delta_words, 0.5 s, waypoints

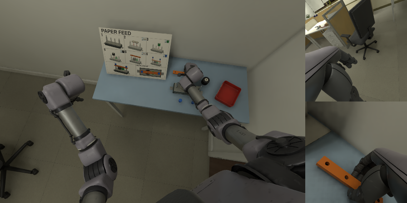R 232 872 496, -1 100 5, 15 -5 99, 23, tips 15 28 124, 22 67 125, 5 66 126, -12 43 56, -28 40 51. L -402 648 196, -7 99 12, 88 0 48, 96, tips 15 12 123, 26 -105 124, 5 -106 125, -16 -106 122, -40 -102 103. Base. Camera 887, 0 95 31, 100 0 0

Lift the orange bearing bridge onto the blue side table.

R down 1 near 1 open 22t500485500i501507500m500509499r500498509l500498507 L right 0 B500500500
